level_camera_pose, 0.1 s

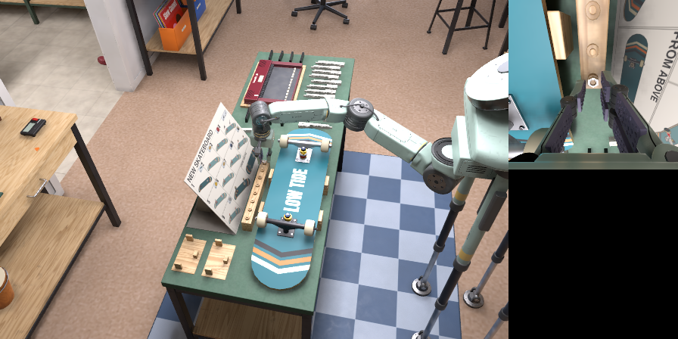R -46 1270 1271, 2 100 9, -97 -1 24, 21. Base. Camera 1346, -5 72 69, 100 7 0
R489817568502600509403499524021 B500500500

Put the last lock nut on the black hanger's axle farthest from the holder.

R488817567506597525403499524021
